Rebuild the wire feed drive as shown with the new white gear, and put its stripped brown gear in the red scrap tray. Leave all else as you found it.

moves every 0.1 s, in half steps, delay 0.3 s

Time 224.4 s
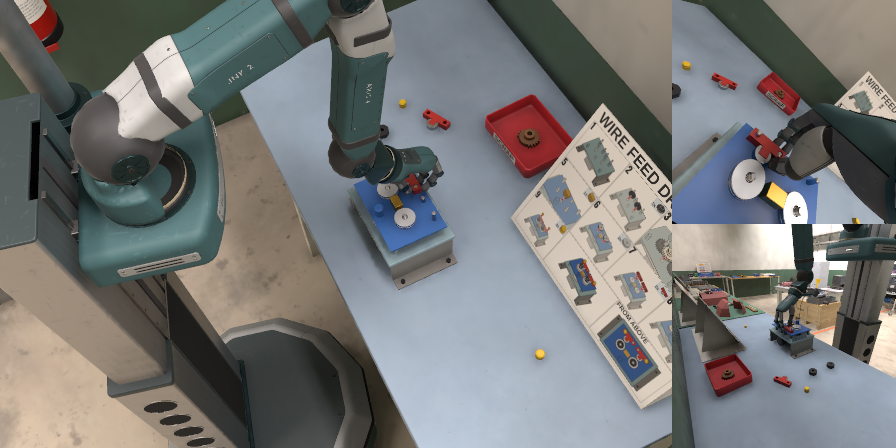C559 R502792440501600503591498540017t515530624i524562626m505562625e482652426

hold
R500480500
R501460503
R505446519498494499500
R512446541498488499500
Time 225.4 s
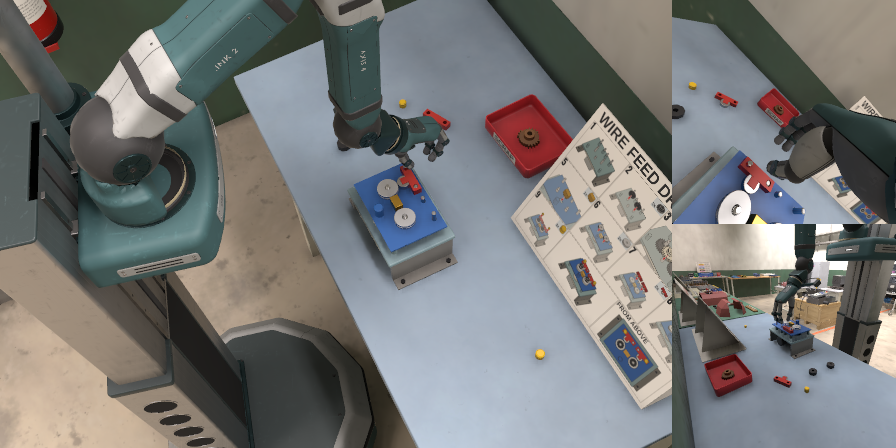C559 R505781450502600501587498549026t515526624i524567626m506567626e476641428

R526534605495476496500
R524554598495480496500
R521570588497482497500
R519580576497484497500
R516578564497486497500
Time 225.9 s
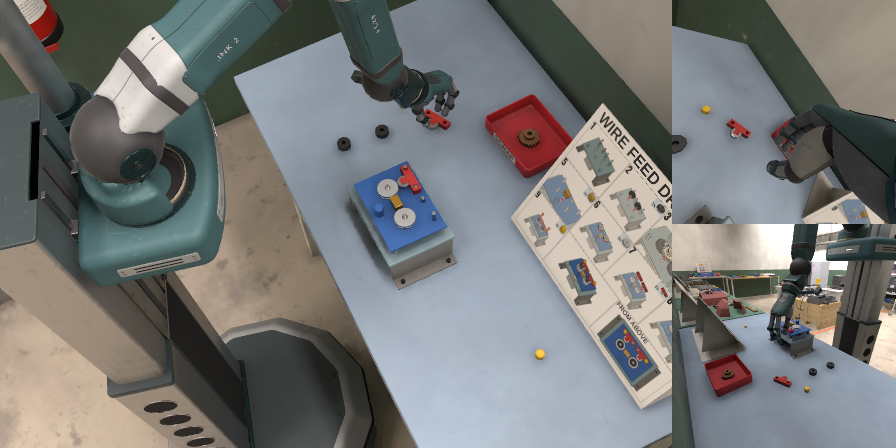C559 R514787479505600496572500569026t515526624i524567626m506567626e472651442

R509564542499492497500
R503548520501496498500
R500526504
hold
hold
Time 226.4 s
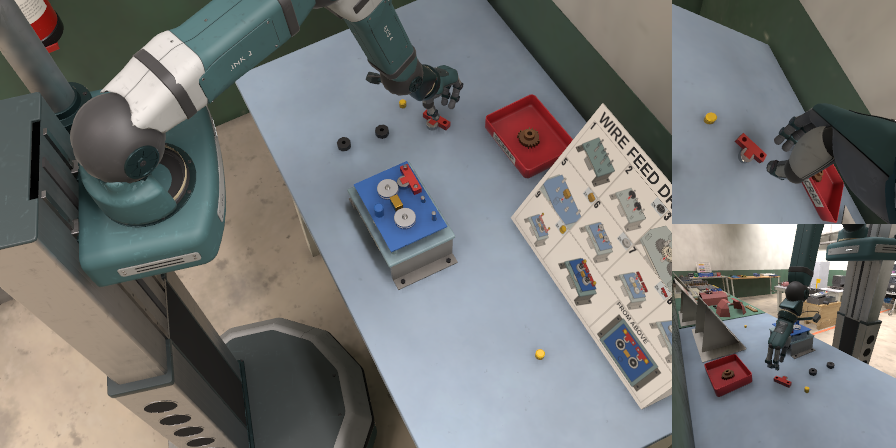C559 R518804493507600493565501576026t515526624i524567626m506567626e472671448

hold
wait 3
R502508501501498498500
R503516503499496497500
R505528509497494497500
R506536511497492497500
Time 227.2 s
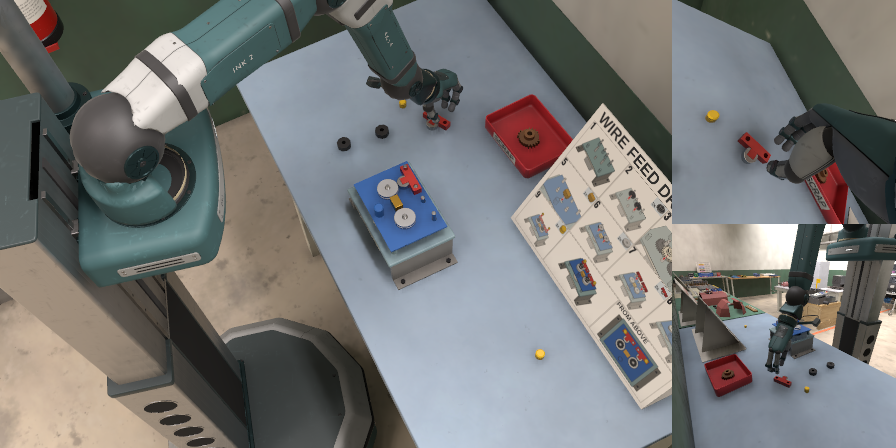C559 R518806493507600494565500576026t515526624i524567626m506567626e472672448

R504542506
R501540503
R500526500
hold
hold
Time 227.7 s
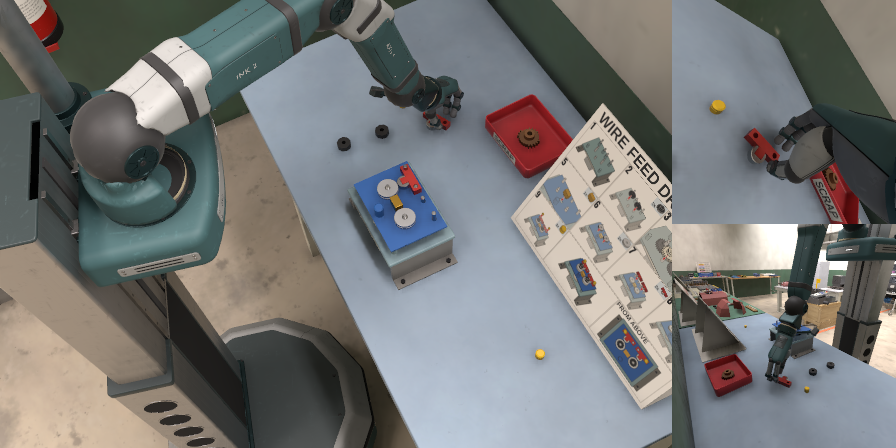C559 R519814494510599492562500579026t515526624i524567626m506567626e472680449

Rt500506500i500493500m500495500
hold
Ri500493500m500494500
Rt500504500i500493500m500494500
Rt500499500i500498499m500494500
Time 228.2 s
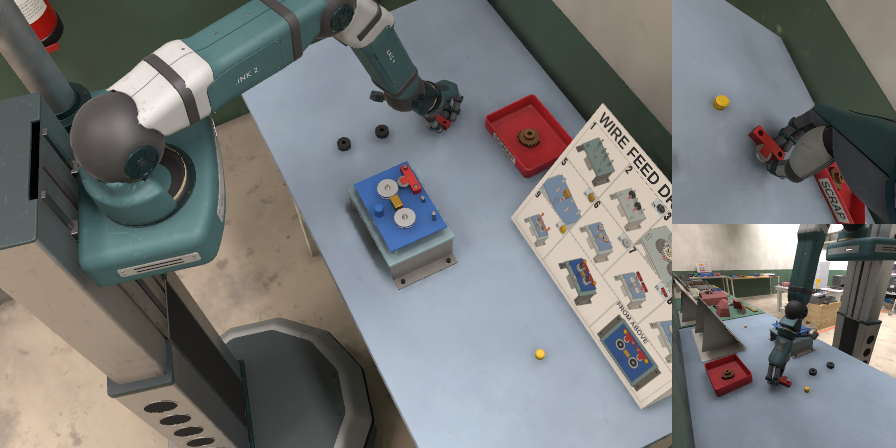C559 R519816495510599492562500579020t515529624i524564626m506565626e472683449

Ri499499499m500494500
Rt501512497i498493498m500496498
Rt502524492i498487496m500493495
Rt504531487i497484494m499489493
hold
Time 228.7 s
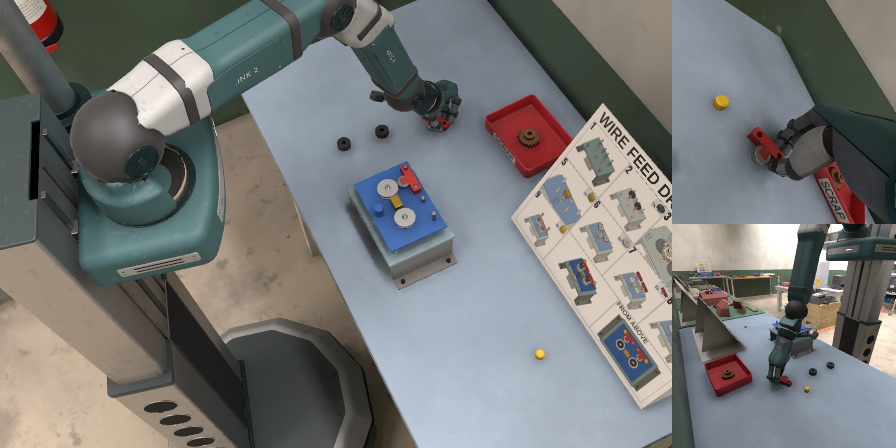C559 R519816495510599492562500579013t515530625i524558626m506557626e472683449

Rt504529488m499487493
Ri497484493
hold
R501498498
R501488498
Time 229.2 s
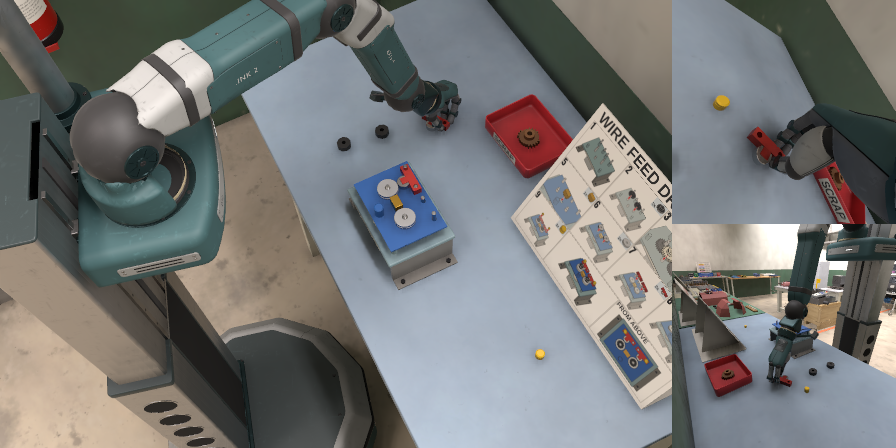C559 R519816495510599492562500579010t514533624i524558626m507558625e472683449

R501474496
R500446483500502500500
R497422464500506500500
R491410441502510501500
R490412421502512501500
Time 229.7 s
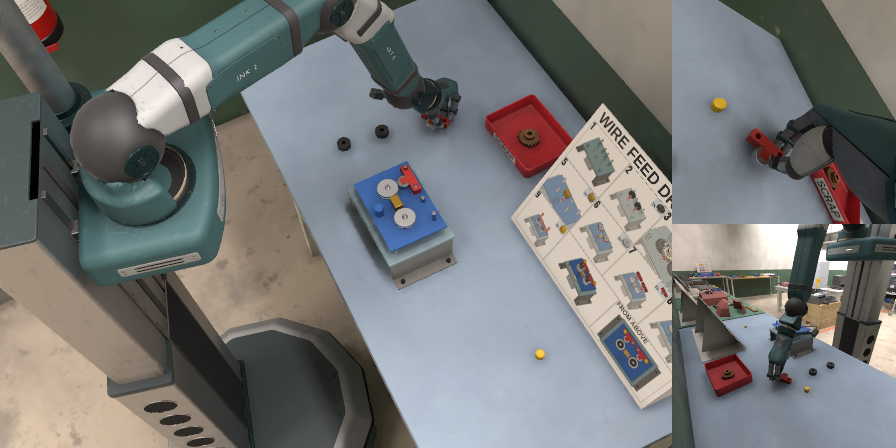C559 R519813494510599492562500579010t514533624i525557625m508558625e472681449

R489414412502514501500
R491418408502514501500
R489428401500516500500t506529488m498487494
R488442394499518502500
R488464383501522503500
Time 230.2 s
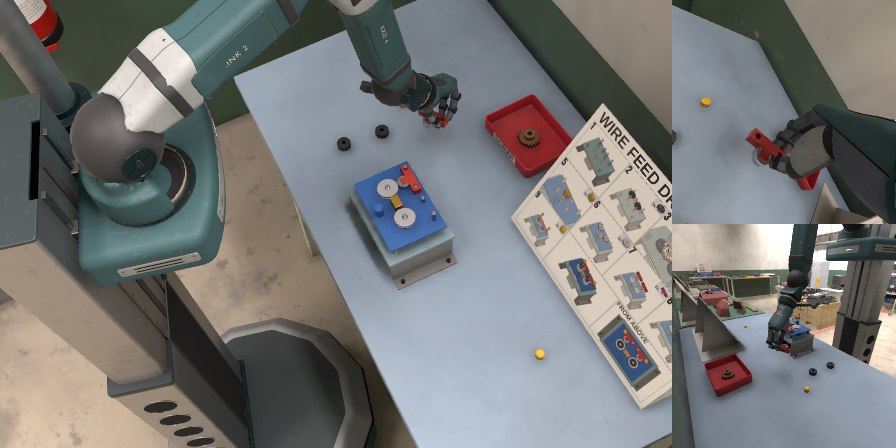C559 R516789475510599493570498572010t514533624i525557625m508558625e474652440

R487484379502524501500
R486496376500526500500
R486500376500526500500
R486504376500528500500
R489508386500526500500
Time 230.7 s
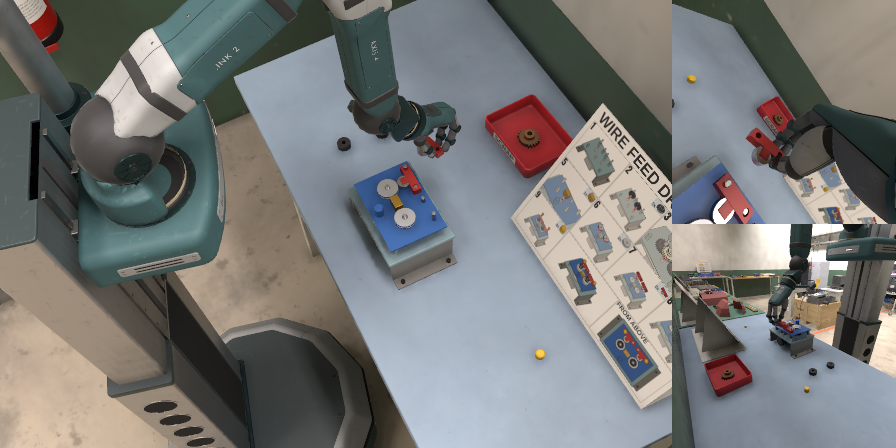C559 R512781447508599493582497557010t515533624i525557625m507558625e477641426

R492518422500518500500
R497526458500510500500
R500522483
hold
hold
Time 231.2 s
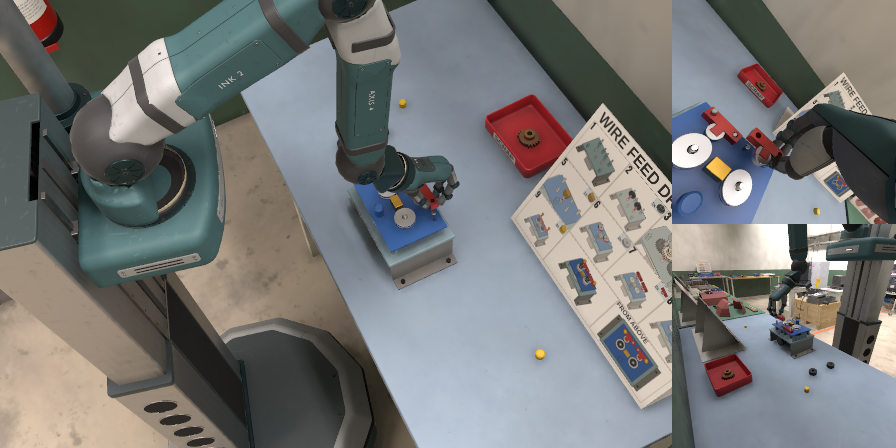C559 R509783425507599493591496542010t515533624i525557625m507558625e483642415

hold
hold
hold
R502500501499502502500
R502502501501504503500
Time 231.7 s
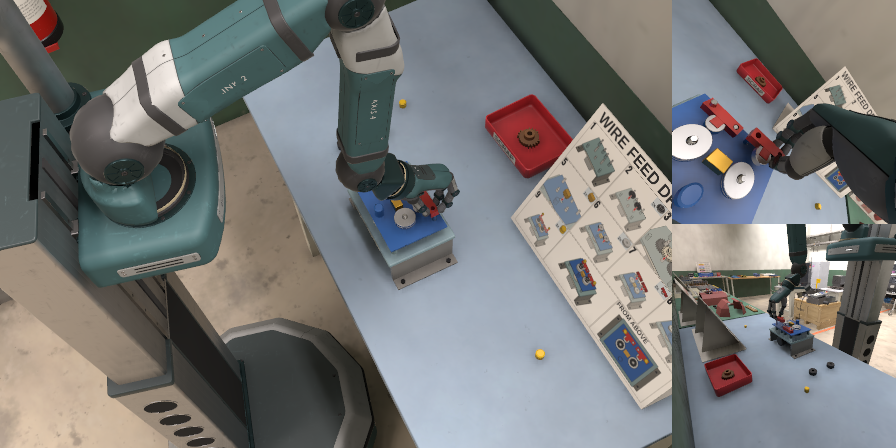C559 R509785424507599492591497541010t515533624i525557625m507558625e484645414

R502502501504504501500
R502504501504504501500
R502514501
R501522498
R498520499
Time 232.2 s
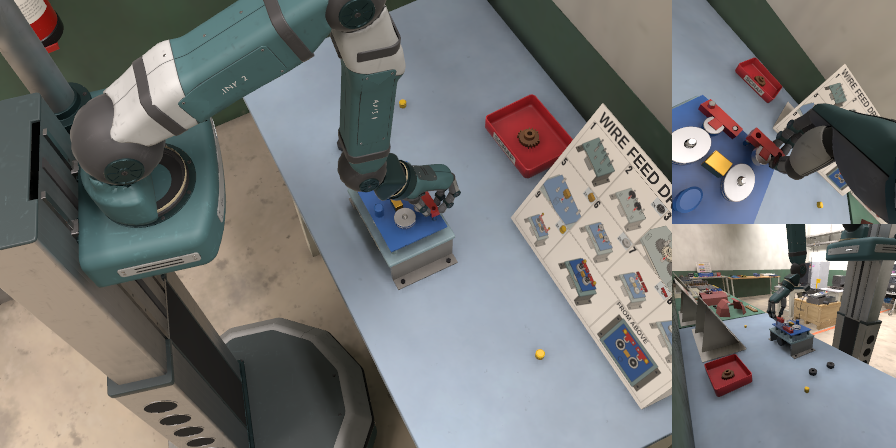C559 R509786424506600494592497538010t515533624i525557625m507558625e485646414

R500510500
R500504500502502501500
R500502500
R500502500500500500500
R498504499498496499500
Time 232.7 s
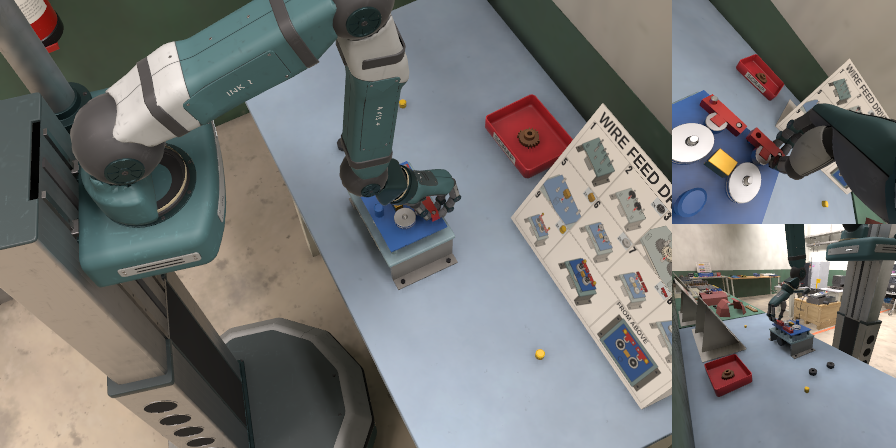C559 R509789424505600494593497538010t515533624i525557625m507558625e486649414

R498504499
R500504500500500500500t507529488i496483493
hold
hold
hold
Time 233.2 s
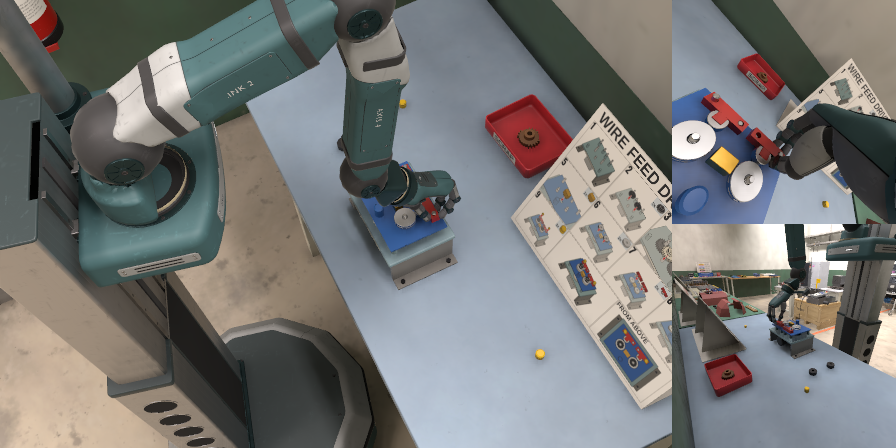C559 R509790424506600493592497538010t515533624i525557626m507558625e486650414

R500506500
R500510500
R500508500
hold
hold
Rt504522492i496487495m499491496
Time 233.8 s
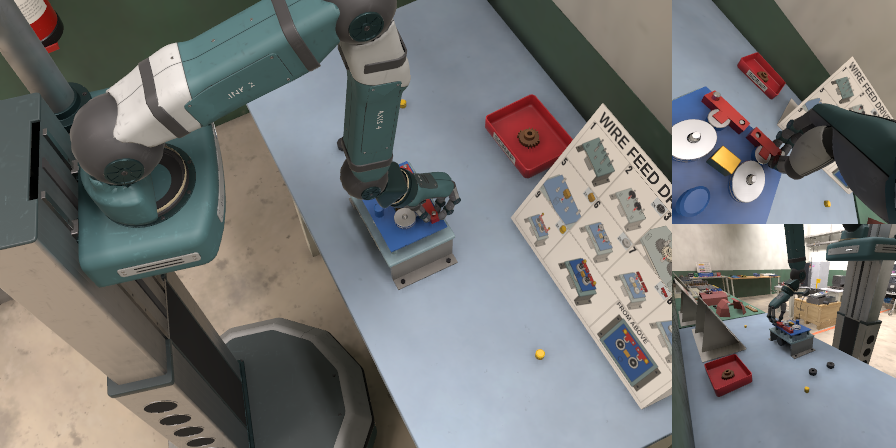C559 R509792424505600494592497538010t516533624i525557626m507558625e487652414

Rt501508498i499496499m500497499
Rt500499500i500501500m500501500
Rt500497500i501503500m500503500
Rt501495500i500505500m500505500
R500502500t500493499i500510499m500509499
Rt500494500i499507500m500506500
Rt500495500i499503500
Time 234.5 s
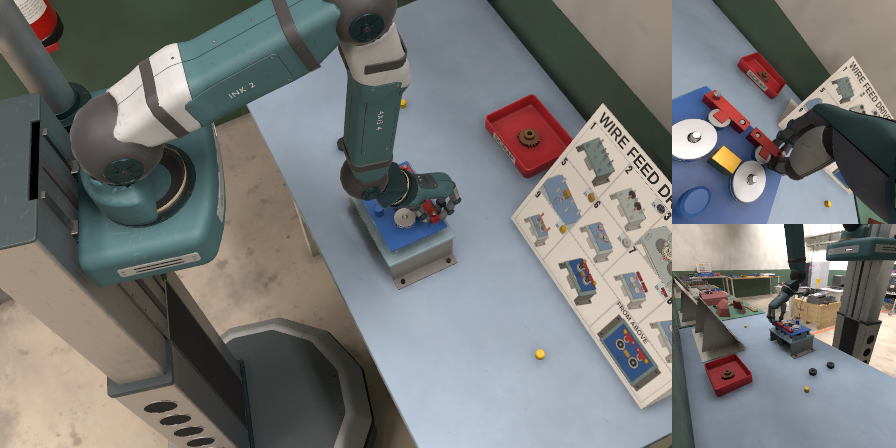C559 R509792424505600494592497538015t515530625i525560626m507560625e487652414

hold
Rt500498500
hold
Rt500500501
hold
R500498500
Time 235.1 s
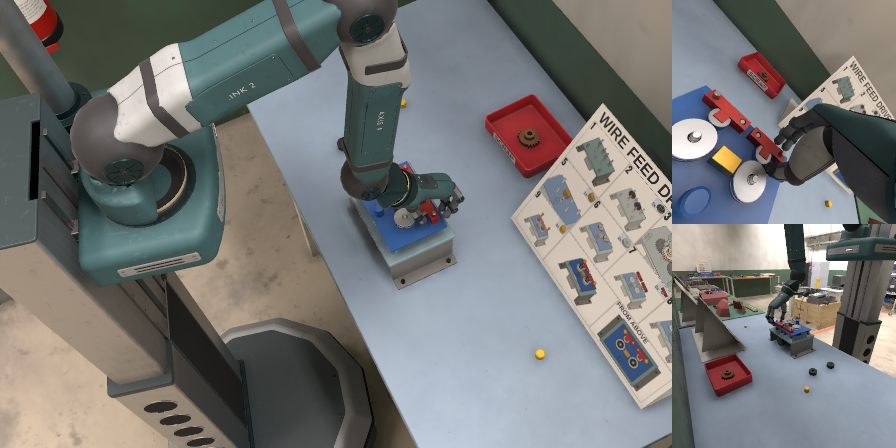C559 R509792424505600494592497538028t515524624i524567626m507567625e487652414

R500482500t499501500
R499462502t500495500i500506500m499506500
R489446513500496500500t500493500i500510500m499509500
R475446531502492501500
R457464556502484501500m500504500
R442486576502478501500
R431498587501474503500
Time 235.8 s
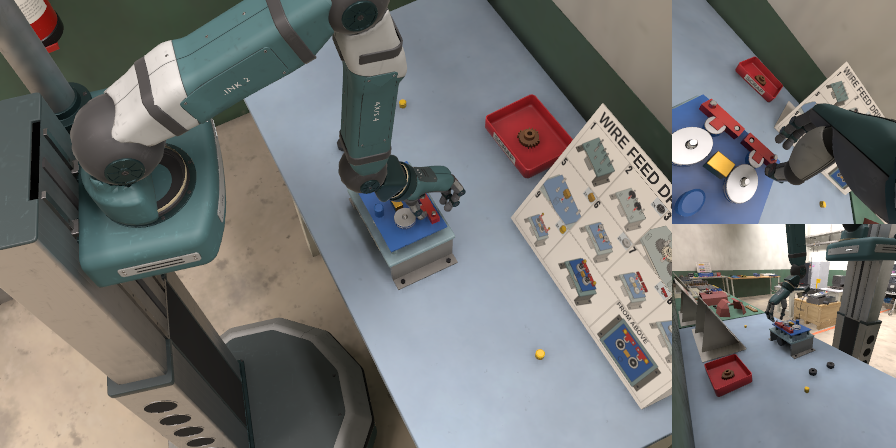C559 R508784425506600494592497540040t515519625i524574626m506574625e483643416

R431500589503474503500
R431500589504472501500
R430500591504472501500
R430504591503472503500
R430510591503472503500
